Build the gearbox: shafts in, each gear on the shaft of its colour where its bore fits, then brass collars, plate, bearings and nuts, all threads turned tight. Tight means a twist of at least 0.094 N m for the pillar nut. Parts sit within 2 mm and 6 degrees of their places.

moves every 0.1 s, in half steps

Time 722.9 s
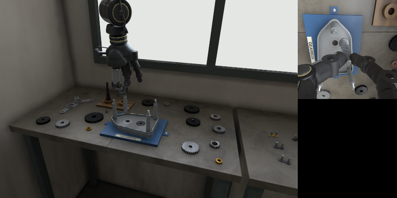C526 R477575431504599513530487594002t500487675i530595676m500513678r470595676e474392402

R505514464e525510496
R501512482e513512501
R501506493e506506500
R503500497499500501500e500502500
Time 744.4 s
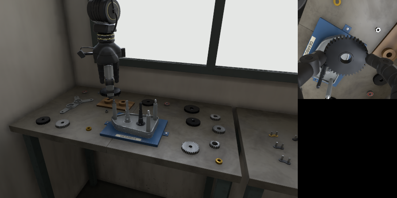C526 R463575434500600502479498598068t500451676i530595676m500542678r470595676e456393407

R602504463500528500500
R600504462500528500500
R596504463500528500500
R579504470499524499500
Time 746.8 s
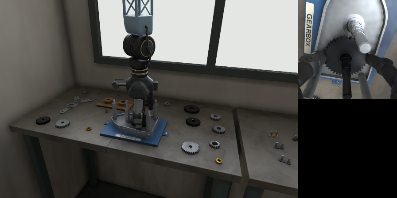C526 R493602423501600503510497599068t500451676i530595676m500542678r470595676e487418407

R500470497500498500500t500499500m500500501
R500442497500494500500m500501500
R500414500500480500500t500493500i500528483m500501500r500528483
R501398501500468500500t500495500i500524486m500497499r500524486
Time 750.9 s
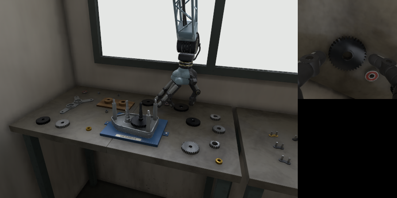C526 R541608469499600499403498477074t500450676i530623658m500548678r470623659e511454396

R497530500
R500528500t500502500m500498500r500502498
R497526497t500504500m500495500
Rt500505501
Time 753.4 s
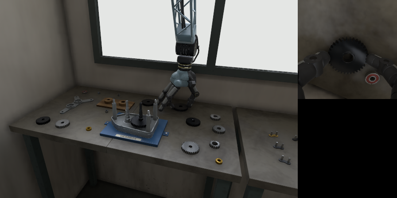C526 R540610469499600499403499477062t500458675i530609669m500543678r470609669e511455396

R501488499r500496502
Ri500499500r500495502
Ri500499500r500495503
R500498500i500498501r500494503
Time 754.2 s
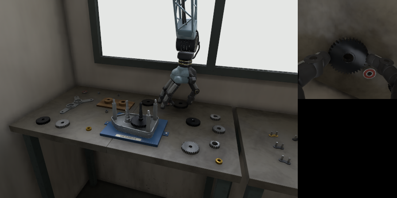C526 R540605468499600500402499479062t500458675i530598675m500543678r470596676e511449396

R470454465500540500500i500496501
R461448454500558500500e475406512
R454444447499568501500e465398511
R452442446499572501500
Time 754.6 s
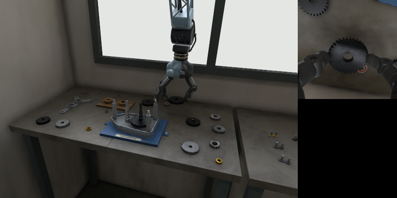C526 R532595459499600501401499515062t500458675i530594676m500543678r470595676e507431398

R452444446499572501500
R452444445499572501500
R452446446499572501500
R454448444497572500500
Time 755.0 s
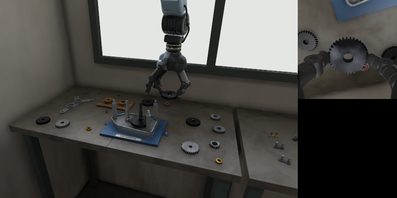C526 R523584448499600502422498562062t500458675i530594676m500543678r470595676e499412399

R449452443497572500500
R446456443500572500500
R441468440500572500500
R438484440499572501500
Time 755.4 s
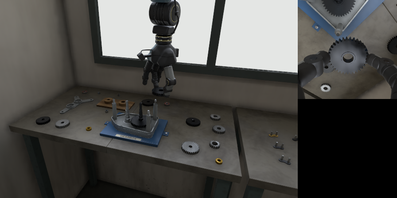C526 R512576437500600503463497593062t500458675i530594676m500543678r470595676e489399399

R434498442497570500500
R430504447497570500500
R433506452500566500500
R443506459500556500500
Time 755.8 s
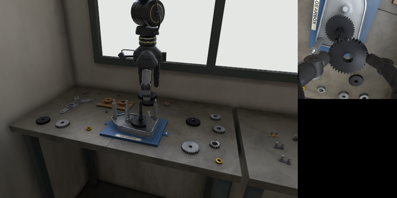C526 R498576426501600502512498599062t500458675i530594676m500543678r470595676e481395401

R462504471499538501500
R481500488
R496498496
hold
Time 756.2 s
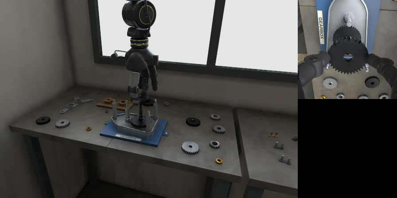C526 R493577422501600502529498596062t500458675i530594676m500543678r470595676e479394401

hold
R500520500
R500544500501500501500
R500568497
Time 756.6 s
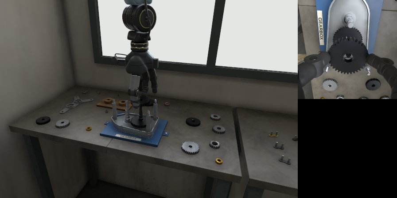C526 R493581422500600502528498596062t500458675i530594676m500543678r470595676e481398402

R503572500
R499566499
R499552501
R500538500
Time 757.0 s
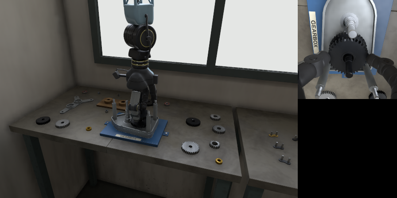C526 R493595422500600502528498596062t500458675i530594676m500543678r470595676e486411405

R501528499
R500516497
hold
R500498500
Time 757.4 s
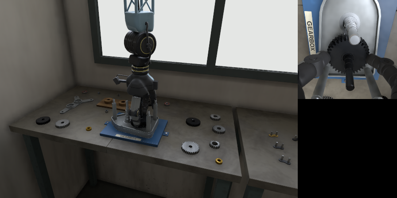C526 R493599422500600502528498596062t500458675i530594676m500543678r470595676e487415406

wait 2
R500500500t500511499m500482497
Rt500501500m500499500
Rt500499500m500501500
hold
R500500500t500499500m500500499
Rt500499500i500502499m500501500r500502499
Rt500494500i500506498m500504500r500505497
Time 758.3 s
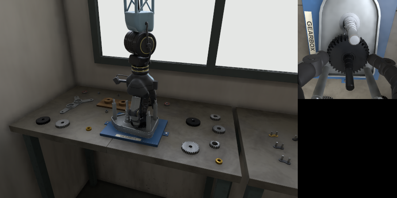C526 R493599422500600502529498596067t500456675i530594676m500546677r470595676e487415406

Rt500492500i500518491m500505501r500517491
Ri500518490r500519488
Rt500496500i500516490m500501500r500516490
R500486500t500502500i500517487m500495500r500516487
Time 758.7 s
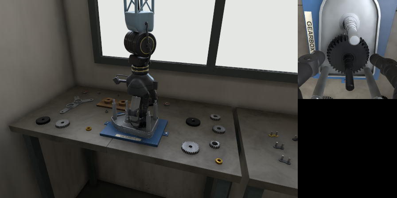C526 R493599422500600502529498596079t500448676i530612667m500551678r470613666e487415406

R499462504500498500500t500505500i500511492m500491499r500510492
R498434511500486500500t500501500i500508493m500499500r500508493
R495412517500470500500t500502500m500499500r500504497
R494402530500458500500e447414487
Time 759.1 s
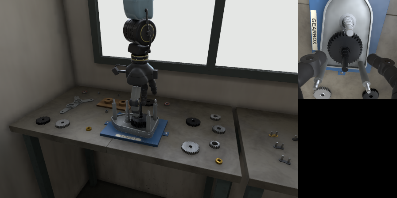C526 R493590423500600503522497597071t500451676i530623658m500545678r470623658e483404404

R495402541499456499500e440420489
R499428564499454499500i500503497e448452498
R508470583499454499500i500503497e465496511
R514516594499454501500i500503497e481542526
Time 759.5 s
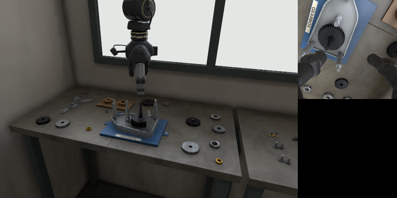C526 R492573436500600502487498599071t500451676i530619662m500546678r470625657e474394403

R517542597499456501500i500506495e496568531
R515554593500456500500i500507494
R517560588501454499500
R515564587503454500500
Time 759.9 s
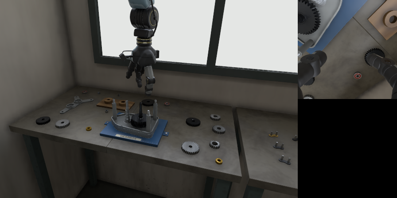C526 R496583455499600501456499590071t500452676i530623658m500546678r470625657e474409409

R517566586503456500500
R517564586503456500500
R517562586503456500500
R515554576503462500500
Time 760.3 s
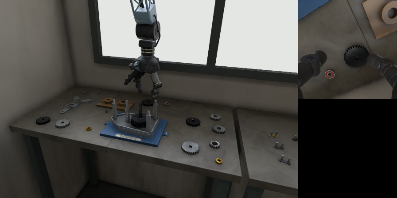C526 R499596472498600500430499571071t500452676i530625657m500546678r470625657e477429413

R512544557503470500500
R506526535503480500500
R502512515
hold
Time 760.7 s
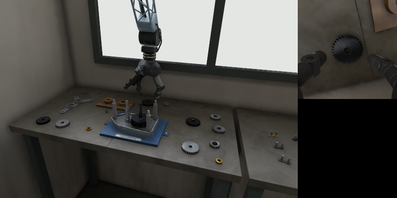C526 R500602481498600501420498559071t500452676i530625657m500546678r470625657e479441414

hold
R501498499
hold
hold
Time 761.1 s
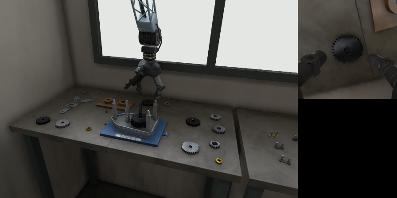C526 R500602481498600501420498560071t500452676i530625657m500546678r470625657e479440413

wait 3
R500516500
R499534501
R499544501
R500538503
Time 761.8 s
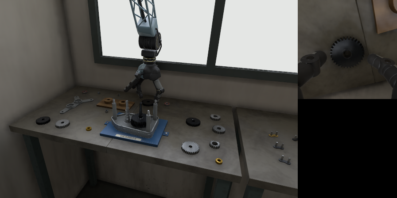C526 R500607481498600501420498560071t500452676i530625657m500546678r470625657e479446414

R500534500
R499532499
R499526499
Rt500504501m500497501
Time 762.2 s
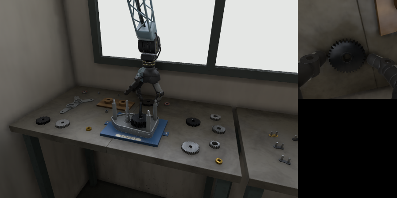C526 R500611481499600501420499560071t500451675i530625657m500545677r470625657e478450414

Rt500505501m500495501
hold
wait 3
Rm500494500
Rt500513499i500497503m500481498r500496503
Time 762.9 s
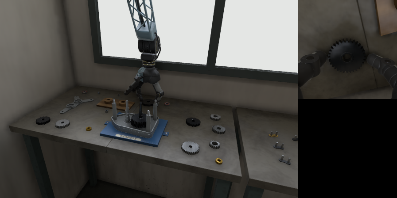C526 R500611481499600501420499560070t500451675i530625657m500545677r470625657e478450414

Rt500521497i500493506m500470494r500492507
Rt500523496i500491508m500467492
R497518500t500525496i500492507m500472493r500492506
R496506502i500492506m500473493r500492506
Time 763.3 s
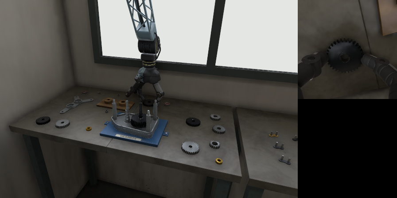C526 R501611481500600500420500560057t500454675i530616665m500534676r470615665e477450414

R497496500i500492506r500492506
R497486500i500494504m500473492r500492505
R497482500i500495504m500471491r500492505
Ri500497502m500469490r500496503
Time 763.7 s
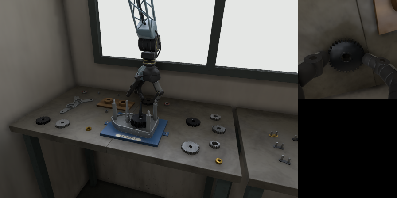C526 R500608481499600501420498560056t500457675i530609670m500536677r470606671e479448414

Ri500498501r500495503
R501498499
Ri500502499r500499500
R500494497r500499500
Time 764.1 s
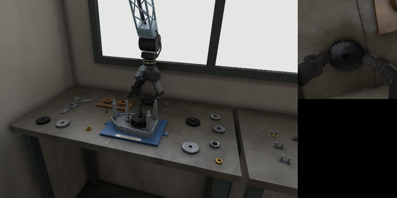C526 R500608481498600501420498560056t500457675i530603673m500536677r470603673e479447414

R498484496r500498501e490480502
R498472490500502500500
R498462479500508500500r500496502
R497458462500518500500
